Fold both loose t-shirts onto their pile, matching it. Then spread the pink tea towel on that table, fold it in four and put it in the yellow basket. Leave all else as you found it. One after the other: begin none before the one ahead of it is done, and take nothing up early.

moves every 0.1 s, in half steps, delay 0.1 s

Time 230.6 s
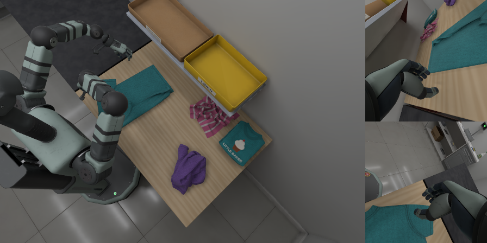C571 R388758370516599493411517542035t512516604i518564605m503564605r489564602e450676322 L424761432514599501402514517036t512485605i518437605m503436605r490436602e365682390

B502481542
B501487530
B500492518
hold
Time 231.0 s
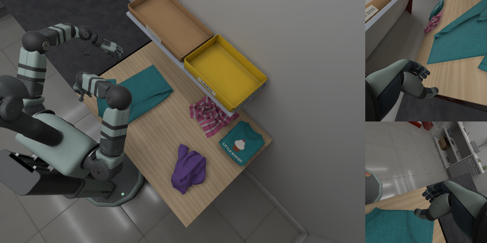C571 R386758368516599495407517533035t512516604i518564605m503564605r489564602e451676325 L415761433514599502401514507036t512485605i518437605m503436605r490436602e360682385

hold
hold
hold
hold
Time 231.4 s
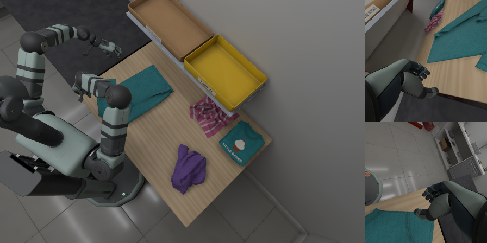C571 R385758368517598495407517533035t512516604i518564605m503564605r489564602e451676325 L414761433514599502401514507036t512485605i518437605m503436605r490436602e360682385

R517496489501506502500 L495496497500504500500
R535496483502512503500i500499500m500499500r500499500 L486494496501508502500t500499500i500501500m500501500r500501500
R553496476504520505500 L481492495500510503500
R567494472505526506500t501501500m500499500 L477490493498514504500r500501500
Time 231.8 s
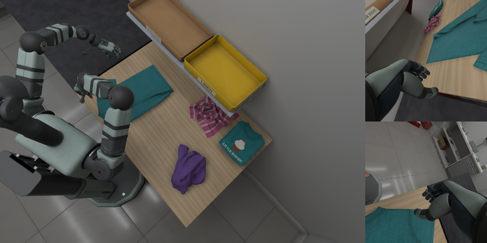C571 R392757365514599495410515541035t512515604i518563605m503563605r489564602e458674321 L412760432513599502402513512035t512484605i518437605m503437605r490437602e359682386

R581494474506530508500t501504500i500499500r500499500 L473490491498516504500m500501500
R589494478505532509500t500501500m500499500r500499500 L470492488501518504500t500499500i500501500m500501500r500501500
R586496486505534509500t500502500i500499500r500499500 L470494485501520504500t501496500i500502500r500501500
R582498497506534508500t500507499i500496500m500498500r500498500e565516451 L472496484498520504500t500499500m500501500r500501500
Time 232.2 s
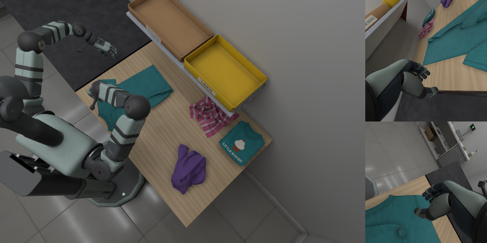C571 R408756361507600496420508559032t513517604i518562605m503562605r490563602e475674310 L406759431510599500403510523033t512484605i518438605m503438605r490437602e356683387

R574498510506534508500t500500501i500501500m500501500e554520459 L474496483498520504500t500497500i500502500r500501500
R570498521505534506500t500504500i500498500m500499500e545518467 L474498480498520504500t500499500i500501500m500501500r500501500
R565500533504530505500t500497500i500500501 L474498477500518503500t500499500m500501500r500501500
R559502545502526503500t500499500i500499500r500499500 L476502473501518504500m500501500r500501500
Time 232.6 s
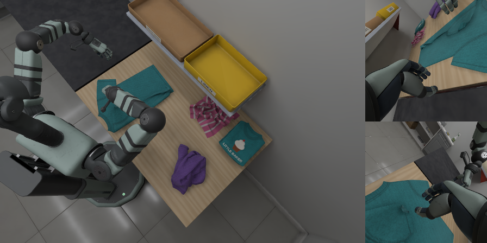C571 R424756364501600499437501578028t513521605i518561605m503562605r490561602e485677302 L400759427507600497408508537029t513481605i518440605m503439605r490438602e354683387

R559504555501524502500m500499500 L478504469501518504500m500501500r500501500
R561508564500522500500i500499499m500499500 L480506465501518502500i500501500m500501500r500501500
R562510568500520500500i500499500 L480510465501518502500
R564514571502520499500t500501500m500499500r500499500 L483514462501518502500t500499500m500501500r500501500
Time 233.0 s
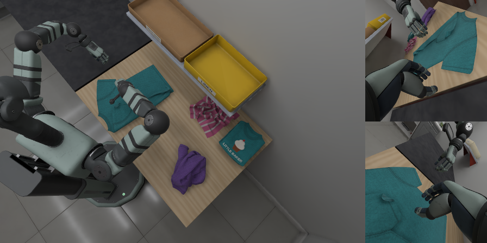C571 R438758379499600499453500588028t512519605i517559605m504560605r490560602e486681305 L395761420505600498414505551028t513481605i518441605m503440605r490440602e356681386

R565514576502520499500t500504499 L485516461501518502500
R564516574502520499500t500501500 L487516462501518502500m500501500r500501500
R560518572502522499500m500499500e491534540 L490514465500516503500
R554518572502520499500 L492516468500516503500e506498498
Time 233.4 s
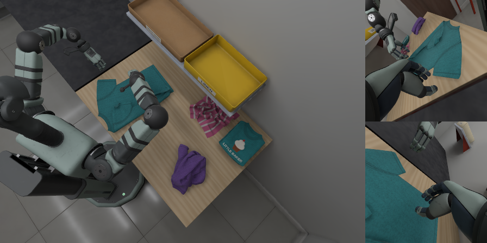C571 R451761394500600500465500594026t513521604i517559605m504559605r490559602e484686312 L392764413504600498421504561027t513480605i518441605m503441605r490441602e360679384

R550520573502518499500 L494518469501516502500e504500499
R544522575504518499500 L494518469500514500500
R537526578506518498500 L496522470500512500500
R533530581505518496500 L499524470500512500500
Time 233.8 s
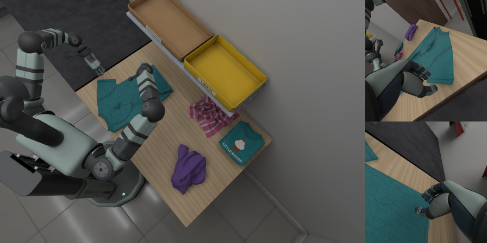C571 R462766411500600501479499598026t512520605i517559605m504559605r490559602e478695323 L391768407503600497428504569027t513480605i518441605m503441605r490441602e362679383

R527530576503516498500 L502522473500512500500
R524526568503514498500 L501520476500512500500
R517520553503510498500 L502516480500508500500
R511514537503508498500 L503510485500506500500
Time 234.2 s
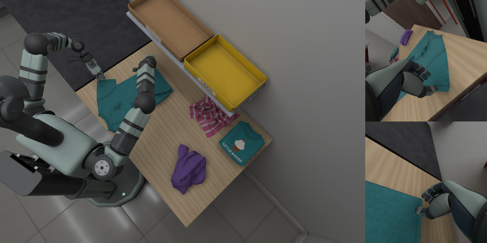C571 R468773428503600503491498600026t512520605i517559605m504559605r490559602e467706334 L392773402503600497434504575027t513480605i518441605m503441605r490441602e367680382

R505506516 L501504492
R501500502503502500500
hold
hold
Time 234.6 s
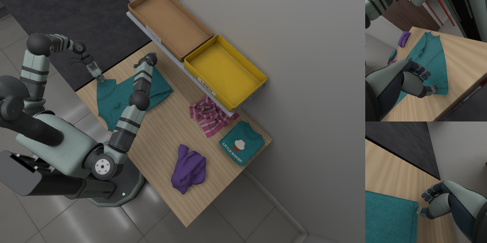C571 R468774431503600504493496600026t512520605i517559605m504559605r490559602e465709336 L392774401503600497436504576027t513480605i518441605m503441605r490441602e367681382

hold
L500500497
L500500497
L500500497
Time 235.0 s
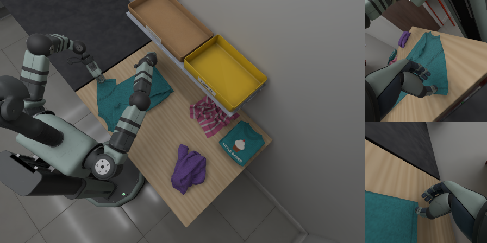C571 R468774431503600504493496600026t512520605i517559605m504559605r490559602e465709336 L392774401502600497436504576027t513480605i518441605m503441605r490441602e367681382

hold
hold
R501512494 L497510500
R501526492 L496524501
R501532489 L496530501501500502500
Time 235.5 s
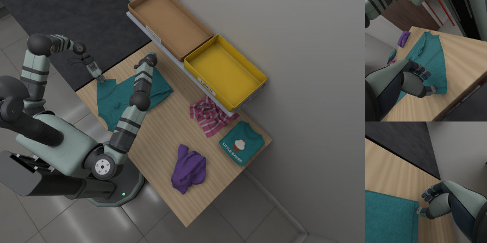C571 R468777430503600504493496600026t512520605i517559605m504559605r490559602e465710336 L391777402502600497435504576027t513480605i518441605m503441605r490441602e368683384

R503528490 L496526501
R501516492 L497514500
hold
R499498496
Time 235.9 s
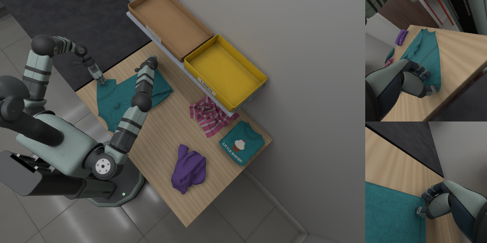C571 R469781430503600504493496600026t512520605i517559605m504559605r490559602e466712336 L391781402502600498436503576027t513480605i518441605m503441605r490441602e368685385

hold
hold
L500500497
R499500496
R499502496 L499502496
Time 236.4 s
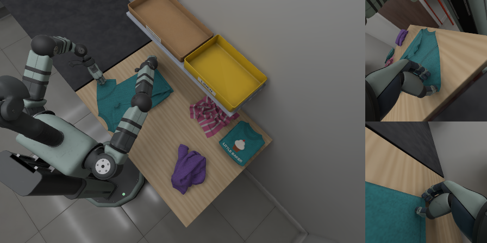C571 R469782430503600504493496600026t512520605i517559605m504559605r490559602e466712336 L391781402502600498436503576027t513480605i518441605m503441605r490441602e368685385

R499504496 L500502497
R502504496 L500504497
R502504496 L500504497
R500504497 L500502497
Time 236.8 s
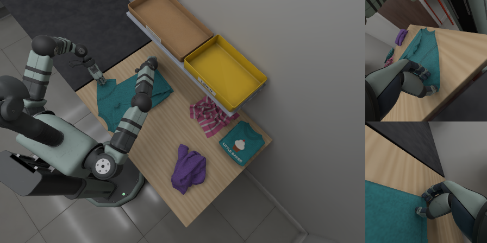C571 R469783430503600504493496600026t513520605i517559605m504559605r490559602e466713336 L391782402502600498435503576027t513480605i518441605m503441605r490441602e369686385

R499504496 L500502497
R499506496 L500504497
L500504497
L500506497
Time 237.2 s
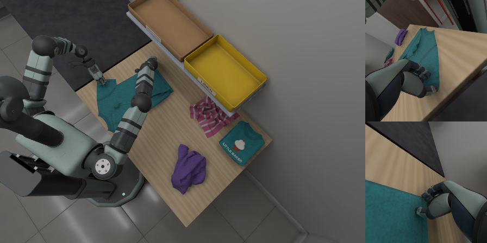C571 R469783430503600504493496600026t512520604i517559605m504559605r490559602e466713336 L391782402502600498436503576027t513480605i518441605m503441605r490441602e369686385

L500504497
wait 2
Lt500499500
hold
Rt501499500
hold
R501506494t501500500r500497500 Lr500503500
R501506492t501508499i500495499m500498500r500495500 L502504496t501492498i500505499m500502499r500506500
R500506490t502518495i500490498m500496499r500495500 L503504495t502482495i500510498m500505499r500505500
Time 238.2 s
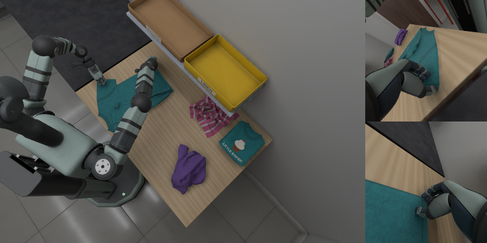C571 R469783429503600504493496600024t513522604i517558605m504558605r490557602e466713336 L391782402502600498435503576025t513479604i518442605m503442605r490444602e369686385

R500504490t503527490i500485496m500493498 L504502492t503473490i500515495m500508498
R501504492t503525489i500486495m500492497r500497500 L504502492t503476490i499514495m500508498r500502500
R501502489t502516493i499490496m500493498r500497500 Li499511496m500506498r500503500
R500502487i499489496m500495499r500496500 L502500493m500504499r500504500
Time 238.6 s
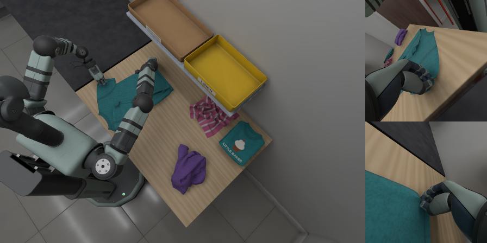C571 R469784428503600504493496600000t514541599i517550604m504550602r490552602e468712335 L391783401502600498436503576000t514461599i517450603m503451602r490448602e369687385

R500502487i499487496m500496500 L504500492t502486493i500512496m500504499
R501504489499500498500t502512494i500486495m500496499r500497500 L505502493t502485493i500513496r500503500
R501506489t502513494i499485495m500495499r500497500 L503502495m500503500
R501506489t502514493i499485494m500495499r500497500 L503504495t502484492i499515495m500504500r500503500
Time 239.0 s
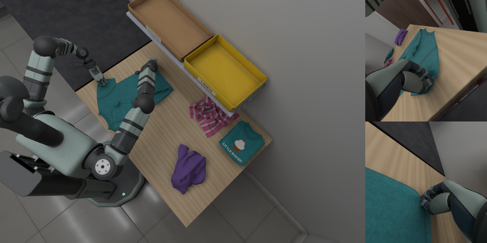C571 R469783426504600504493496600000t513543599i517550605m503546602r490548602e470711334 L392783400502600498436503576000t514461600i517451604m503453603r490452602e370686385

R501506489i499484494r500497500 L503504495t502483491
R501506489t503514492i500483493m500496499r500497500 L503504495i500516494m500504499r500503500
Ri499483493m500496499 Lt503482491
R499506496r500498500 Lt503481490r500502500
